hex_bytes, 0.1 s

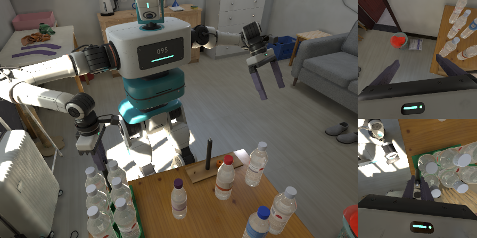R -289 613 519, 0 100 1, -1 1 -100, 19. L 384 486 795, 38 82 -43, -75 0 -66, 128. Base. Camera 1496, -1 62 78, 100 2 0

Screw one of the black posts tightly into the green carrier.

80180E8077FD8089FFFFE800800800800800800000800800800
